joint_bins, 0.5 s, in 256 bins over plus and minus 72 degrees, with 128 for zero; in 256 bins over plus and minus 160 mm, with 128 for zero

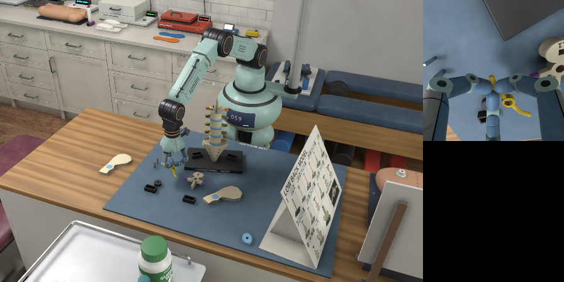R joints 10 54 66 1 55 -57, 630 -115 61, 1 0 -100, 69 73 0, 5, tips 0 -10 132, 10 6 132, -9 4 132. Torso joints 321. Base. Camera 1756 451 1054, -77 -28 -57, -36 93 3

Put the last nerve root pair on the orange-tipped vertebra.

129 101 144 128 139 174 0 128 128 128 128 127 128 128 129 129 128 128 128 128
